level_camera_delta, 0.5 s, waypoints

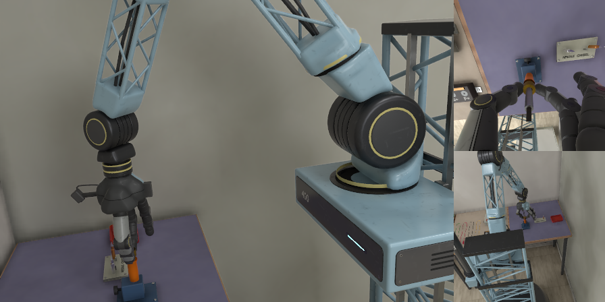R -249 465 856, 0 100 0, -5 0 100, 18, tips 0 -22 175, 30 94 176, 0 19 177, -30 95 176. Camera 591, -2 29 96, 100 7 0

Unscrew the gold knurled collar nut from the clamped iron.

R501498499499374500486t500513495i500500500m500478491r500501500
